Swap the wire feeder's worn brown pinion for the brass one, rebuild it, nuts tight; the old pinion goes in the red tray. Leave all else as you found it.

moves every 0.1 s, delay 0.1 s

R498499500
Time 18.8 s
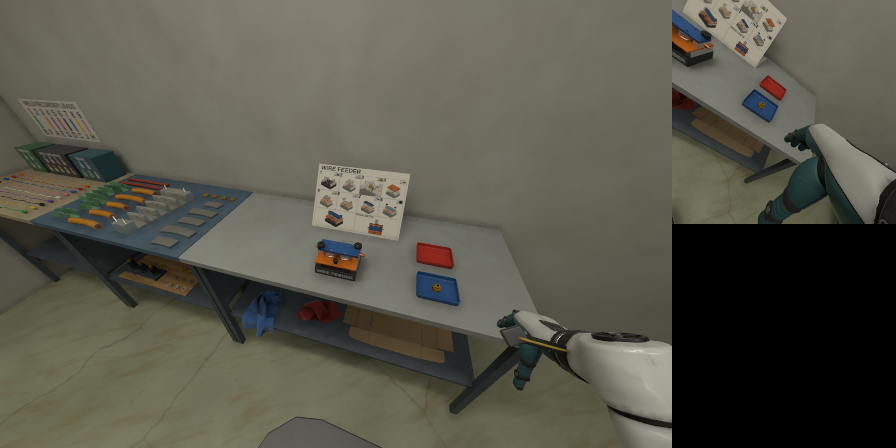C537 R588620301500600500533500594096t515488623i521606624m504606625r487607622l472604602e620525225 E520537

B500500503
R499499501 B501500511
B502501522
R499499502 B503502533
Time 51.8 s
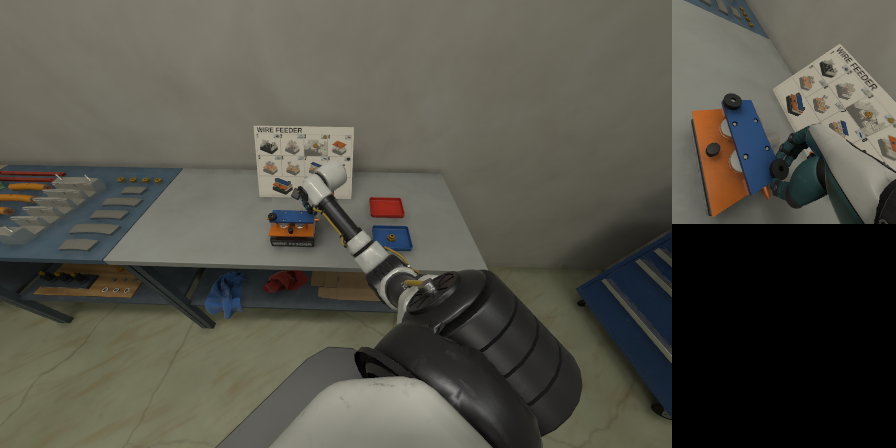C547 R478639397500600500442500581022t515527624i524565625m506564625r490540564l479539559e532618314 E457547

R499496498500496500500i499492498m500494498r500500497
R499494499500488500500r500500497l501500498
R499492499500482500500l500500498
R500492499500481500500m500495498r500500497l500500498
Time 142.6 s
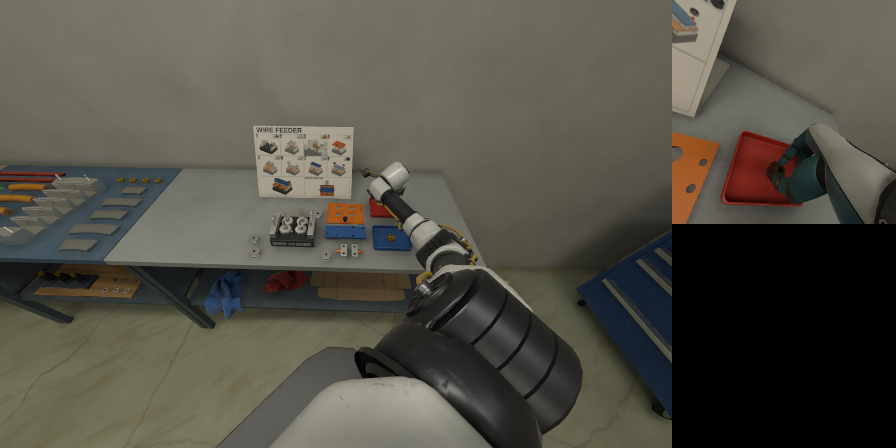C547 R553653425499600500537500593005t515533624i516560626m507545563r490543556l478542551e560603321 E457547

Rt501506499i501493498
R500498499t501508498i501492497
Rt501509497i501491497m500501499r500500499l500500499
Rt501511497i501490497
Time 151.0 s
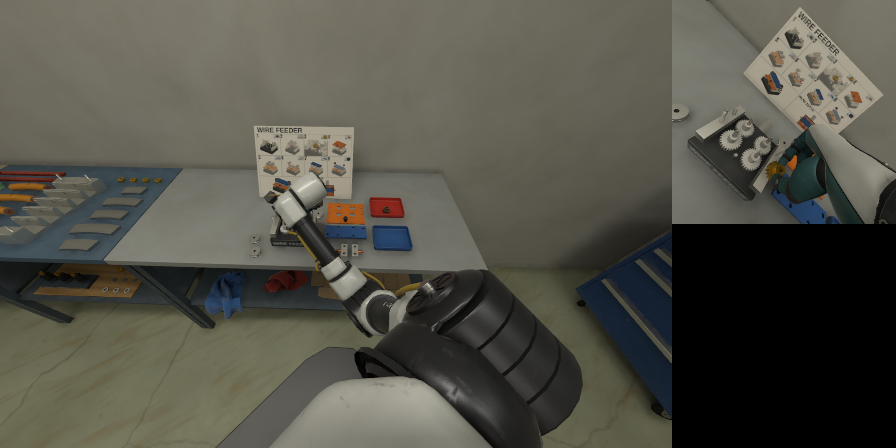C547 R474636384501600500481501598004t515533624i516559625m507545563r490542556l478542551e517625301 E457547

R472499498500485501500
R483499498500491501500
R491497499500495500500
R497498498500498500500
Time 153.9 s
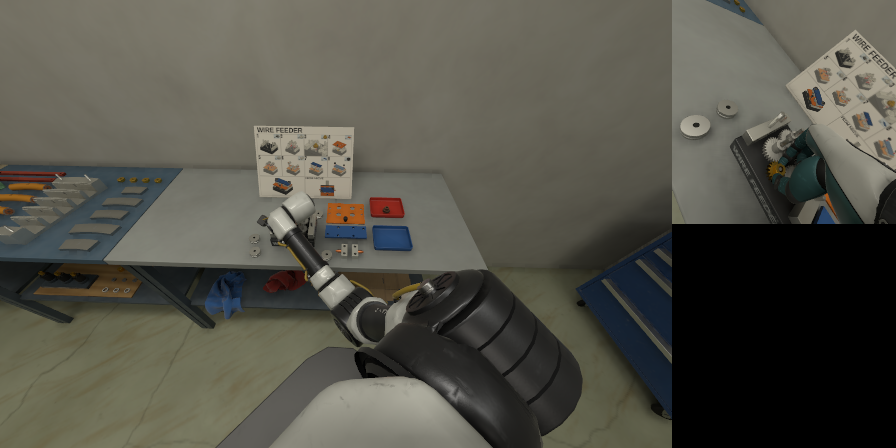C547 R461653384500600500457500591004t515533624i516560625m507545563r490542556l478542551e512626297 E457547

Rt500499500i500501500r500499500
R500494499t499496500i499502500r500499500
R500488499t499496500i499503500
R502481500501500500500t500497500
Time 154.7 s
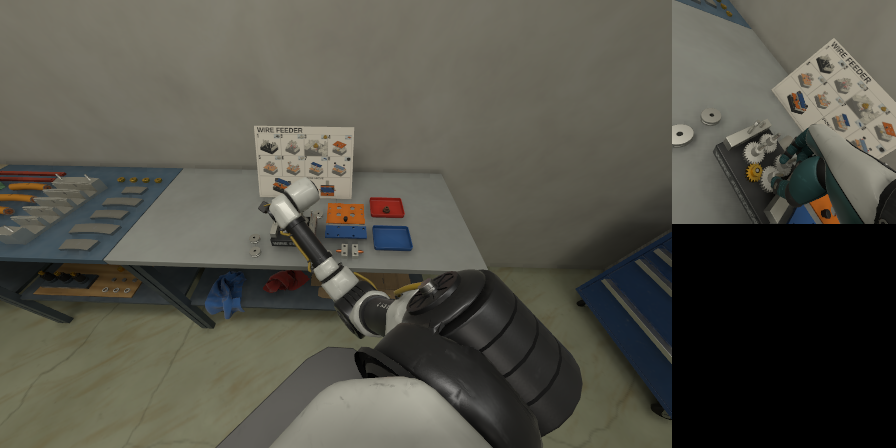C547 R466639387500600503463497593011t515529624i515565626m507544566r490541559l478540553e514625301 E457547

R552491525506514501500m499500504
R553503525506514501500m500501504r500501503l500500503
R553517525506514501500m500500502r500500502
R553529526507515501500m500500502r500500502l500500502
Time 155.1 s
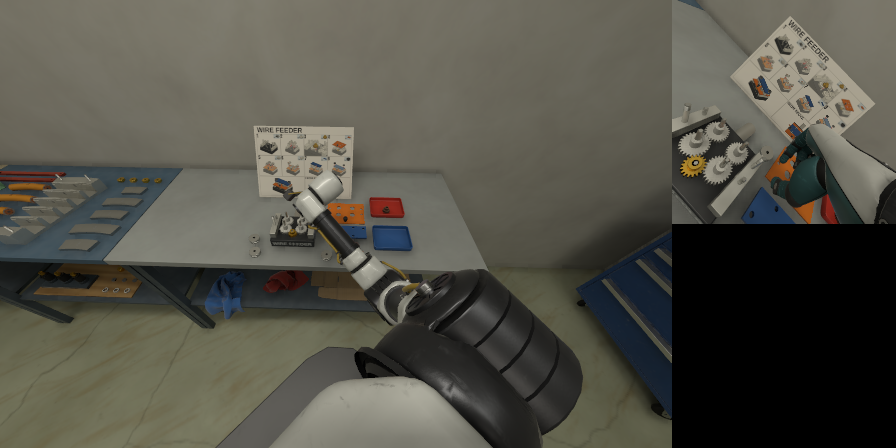C547 R488638398500599511482489598011t515528624i515566626m506544571r490541564l479539558e531623307 E457547

R548531523507514502500m500500502
R542527520506512502500
R530518514504508501500
R518508508503505500500
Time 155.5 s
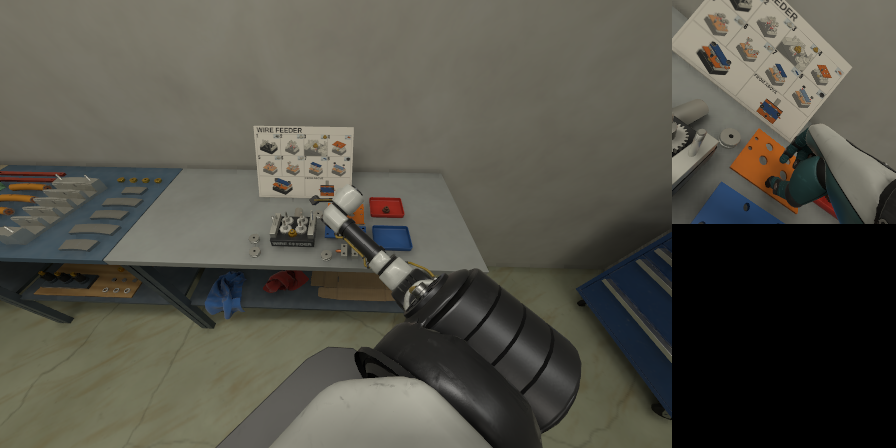C547 R507650408500598519500481598011t515528624i515566626m506543574r490540566l478539559e547621306 E457547

R508502503
hold
R499498499
hold
hold
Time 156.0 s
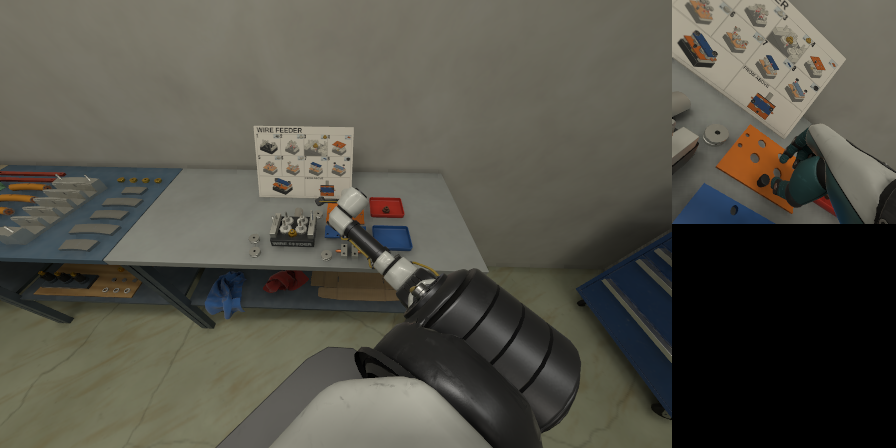C547 R510652410501598521503479598011t515528624i515566626m506544574r490540566l478539559e549621306 E457547

hold
R499504499t500497500i500502500
R499511499
R499519499t500498500
R500522499
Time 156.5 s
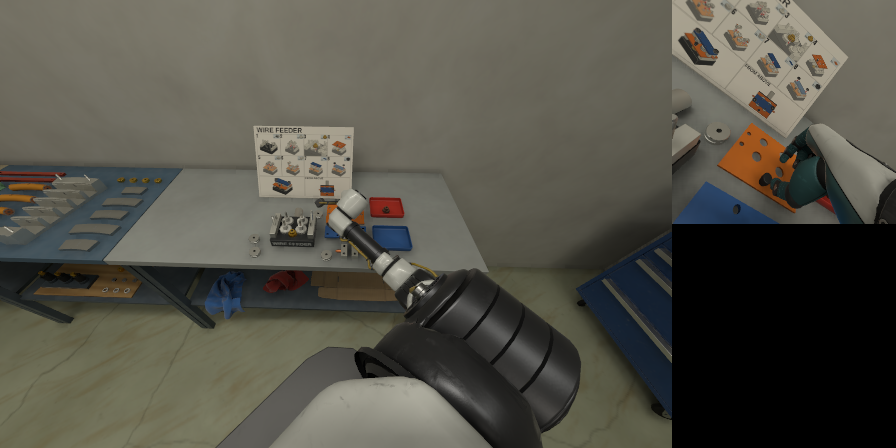C547 R510654410501598521503479598014t515526624i515567626m506544574r490540566l478539559e548621306 E457547

R500519498
R500511499
R499505499
R499500499
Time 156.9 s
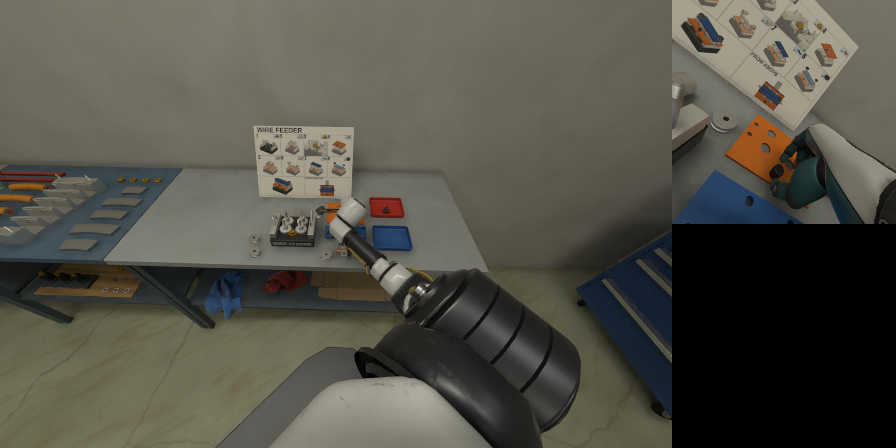C547 R510662410501598521503479598015t515526624i515568626m506544574r490540566l478539559e546623304 E457547

hold
hold
Rt500505500i500494500
hold
Rt500505500i500494500
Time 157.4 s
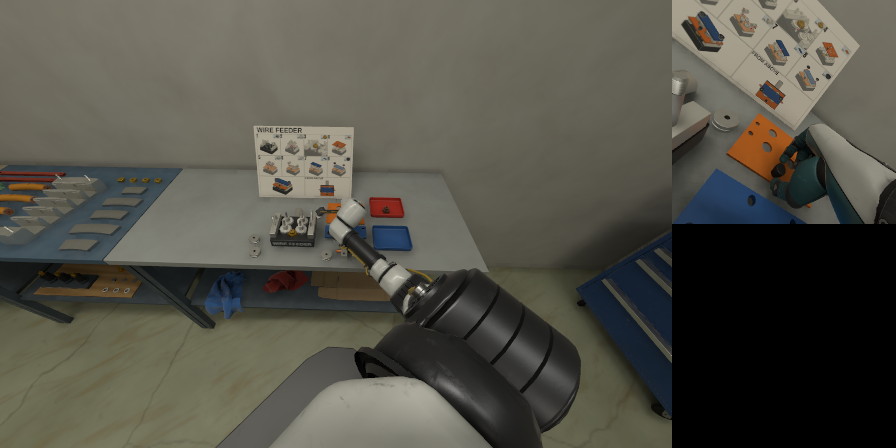C547 R510663410501598521503479598011t515528624i515565626m506544574r490540566l478539559e546623304 E457547

Rt500501500i501493500
Rt500502500i500496499
Rt500506498i501493497m500500498r500500498l501500499
Rt501509498i501492497m500500497r500500497l501500497
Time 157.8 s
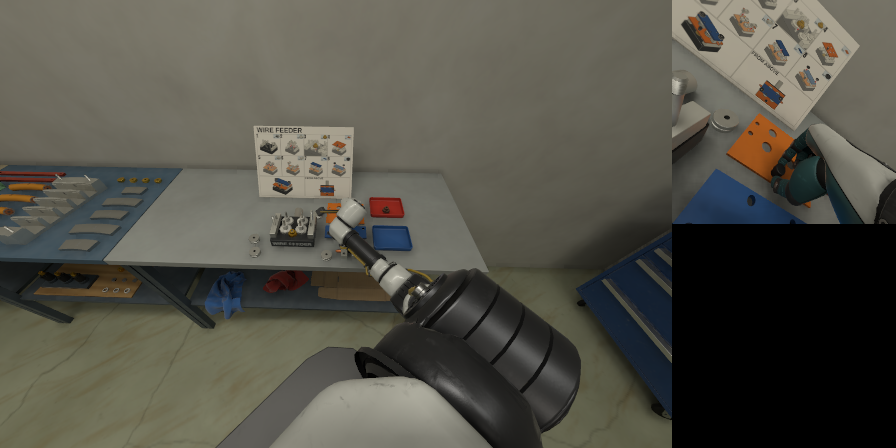C547 R510663410501598521503479598007t515530625i516560626m506544574r490540566l478539559e546623304 E457547

Rt501511497i501491497m500500497
R499494499m500500497r500500497l501500497
R500487499m500500497r500500497
R500475499i502490497m500500497l500500498
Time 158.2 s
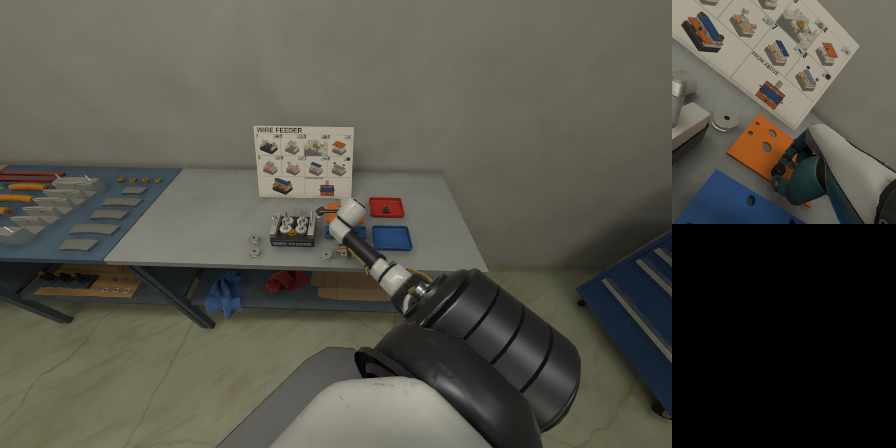C547 R510662410501598521503479598005t515531624i516559625m507544570r490540562l479539556e546623304 E457547

R499463499m500500497r500500497l500500498
R495455497t501511497i502489496m500500497l500500498
R490453493t501512497i501488496m500500497r500501497l500501498
R481455487i502487496m500500497l500501498
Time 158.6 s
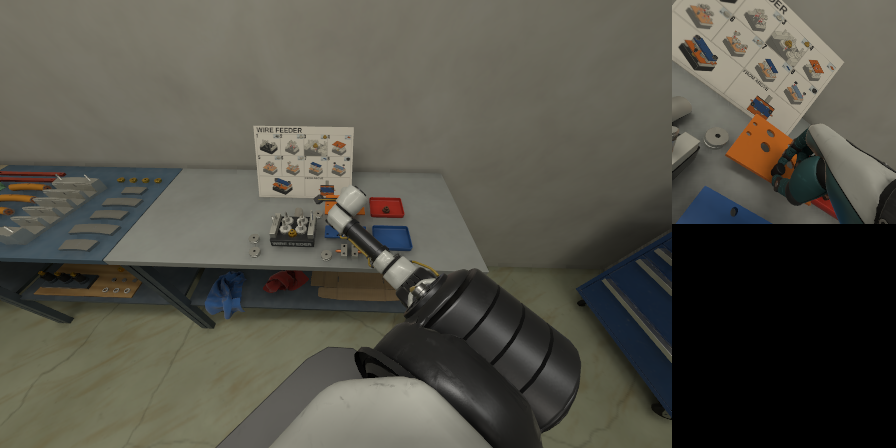C547 R509647409501598521503479598005t515531624i516559625m507544566r491540559l479540553e549620307 E457547

R472460482501500500500t502513496
R461469476m500501498r499501499l500501499
R453483471501500500500
R448495468501500500500
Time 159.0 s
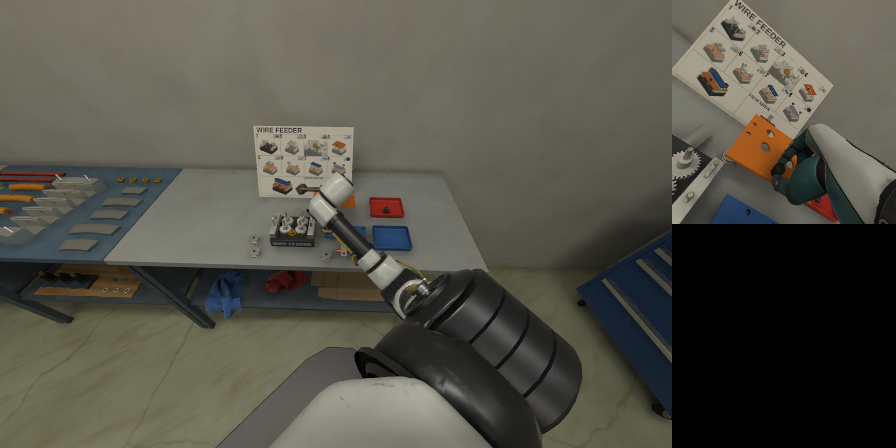C547 R496633401501598522503478597005t515532624i516560626m507545563r490542557l479541551e541622307 E457547

R446501467r500501499
R448502468501500500500
R453501470
R459499474502499500500
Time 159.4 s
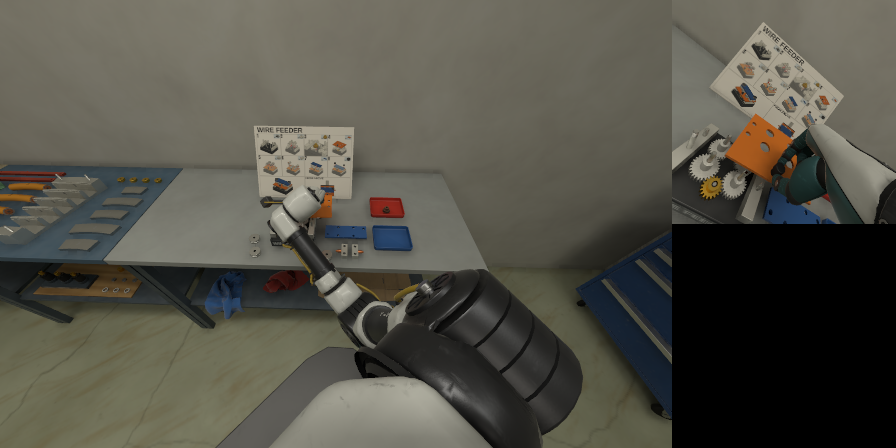C547 R475634388501597523503477597005t515532624i516560626m507545563r490542556l478541551e516628295 E457547

R466498478
R476498484501500500500
R485498489
R492499493
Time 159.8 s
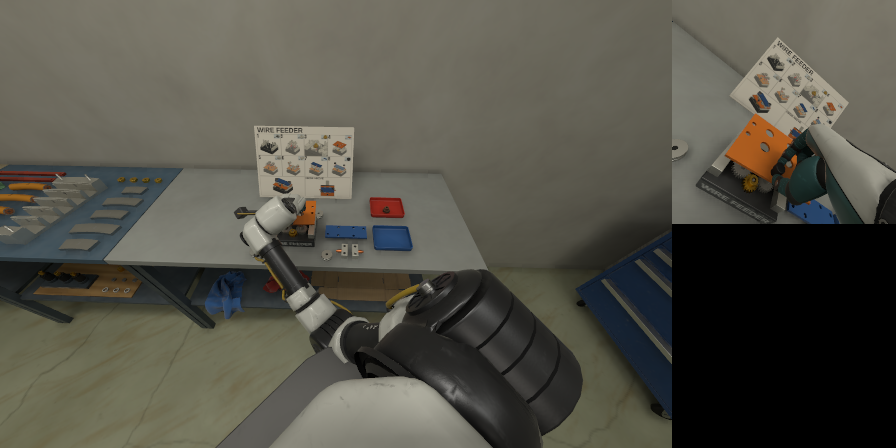C547 R462634381501597525503475597005t515532624i516560626m507545563r490542556l478541551e501627285 E457547

hold
hold
R500498499
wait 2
R501498498501502500500
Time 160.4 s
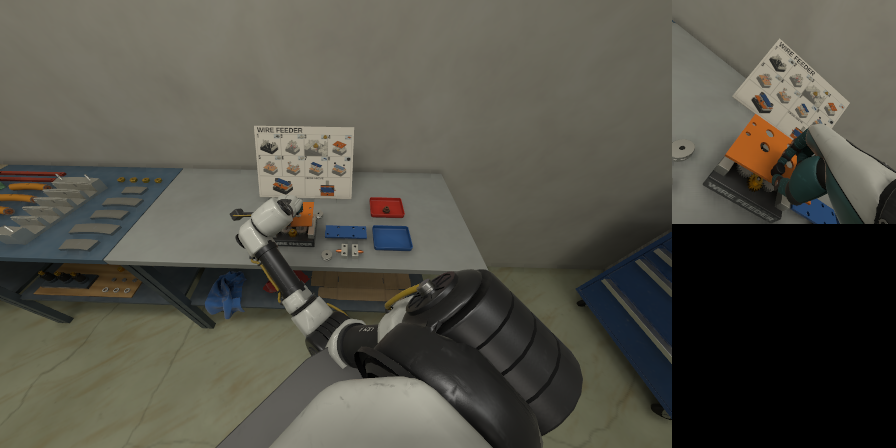C547 R461634380501597525503475597005t515532624i516560626m507545563r490542556l478541551e499627283 E457547

R501499498502504500500t503512497i501487495r500501500
R501501498
R500502498
R500503499
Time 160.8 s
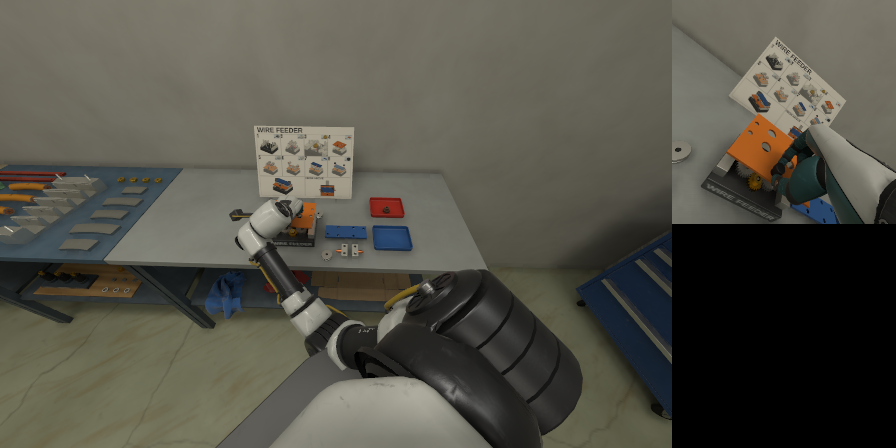C547 R461634380502597526506474596006t516531624i516559625m507545563r490543556l478541551e499627283 E457547

R500504499
R500504499
R500504498
R500504498
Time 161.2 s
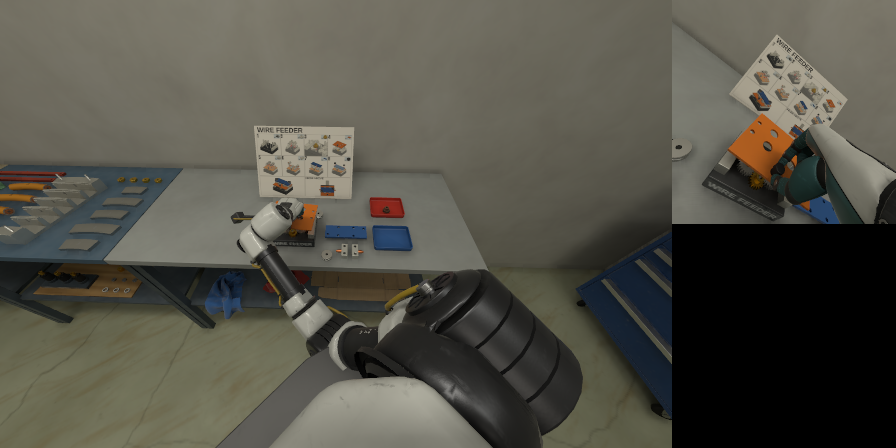C547 R461637380502597526506474596006t517531624i516559625m507545563r490543556l478541551e500628282 E457547

R500504499t500513496i502489496
R500504499
R500505499
R500505499
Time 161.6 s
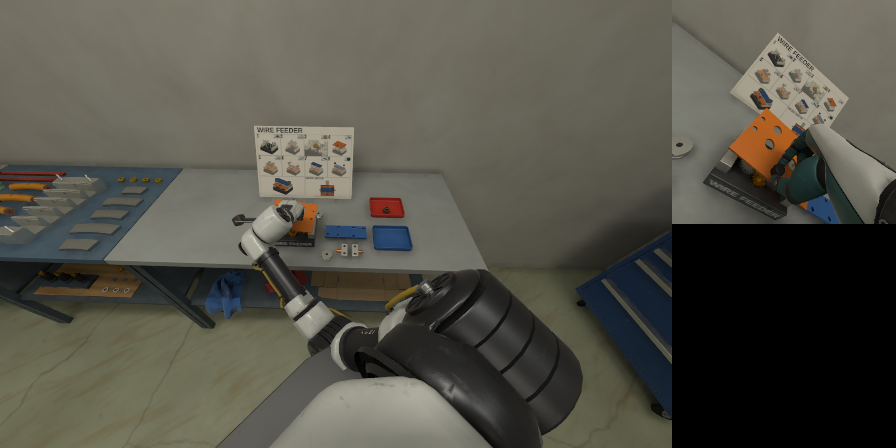C547 R461639380502596526506474596006t517531625i516558625m507545563r490543556l478541551e501628282 E457547

R500505499
R500505498
R500506498
R499505499
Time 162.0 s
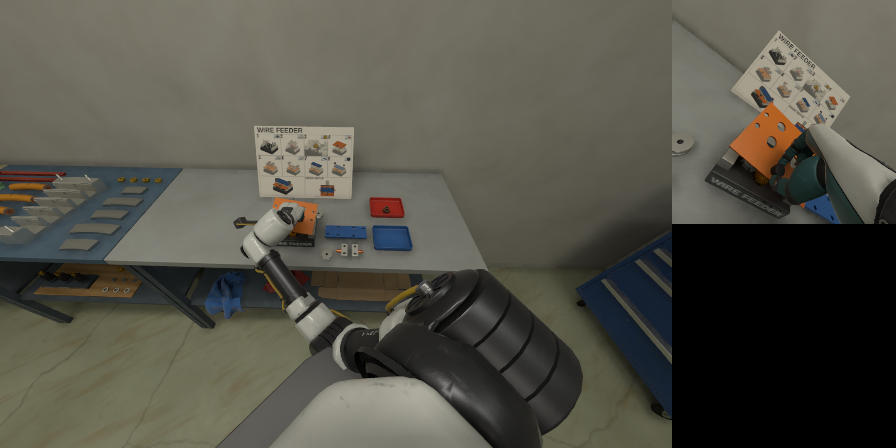C547 R461641380502596526506473596006t517530625i516557624m507545563r490543556l478541551e502629281 E457547

R499505499t499514496i501491498
R500497499
hold
hold
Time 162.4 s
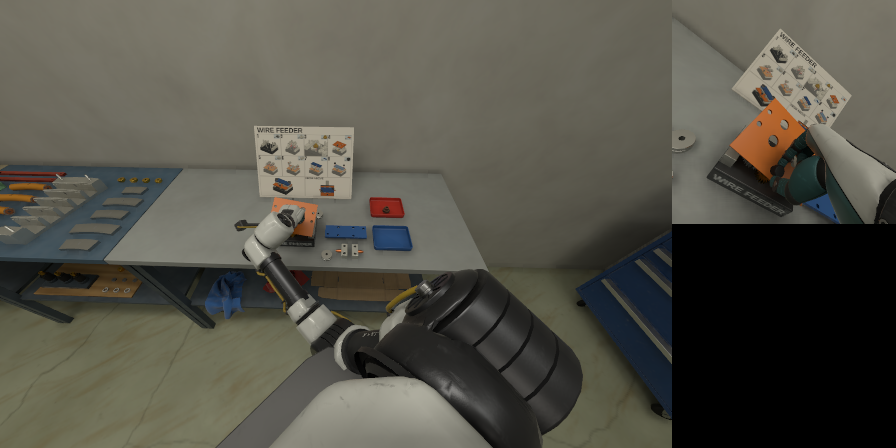C547 R461643380502596527506473596007t517529625i516557625m507545563r490543556l478541551e502629281 E457547

hold
hold
hold
R499496500
R499493500
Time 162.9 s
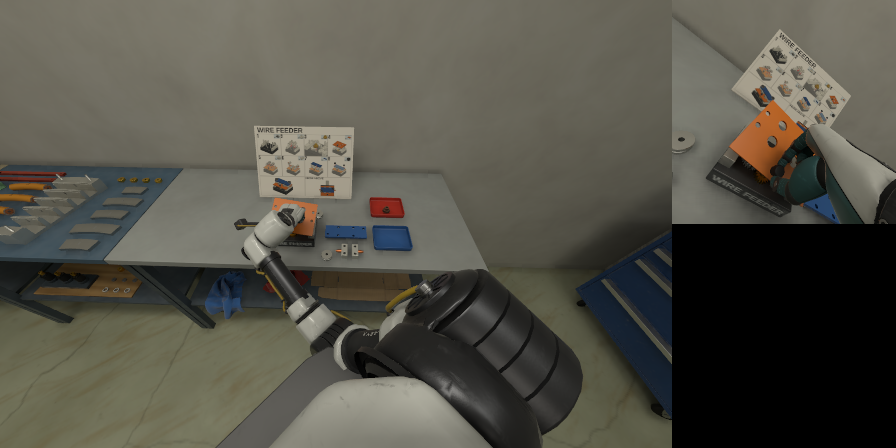C547 R461642380502596526506474596007t516529625i516557625m507545563r490543556l478541551e502629281 E457547

R499490500
R499490499t500516495
R499490499
R500490499
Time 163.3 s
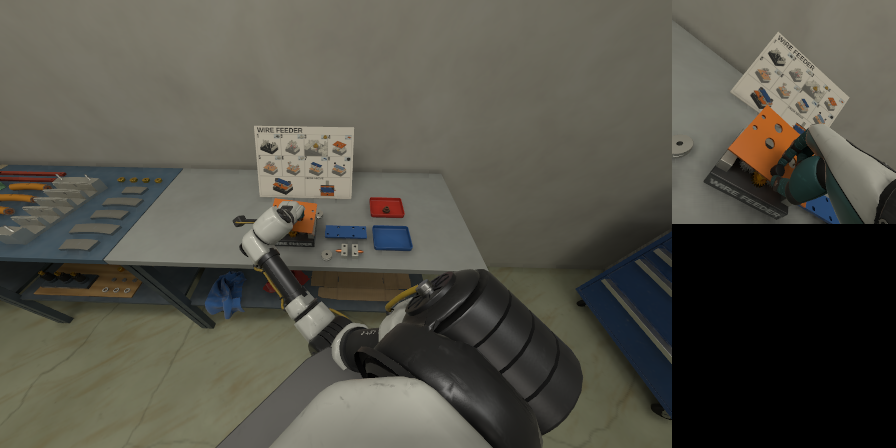C547 R461639380502596526506474596006t516531624i516558626m507545563r490543556l478541551e501628282 E457547

R500490499t500513496i502489496
R500491499
Rt501511497i502487495
R500496498
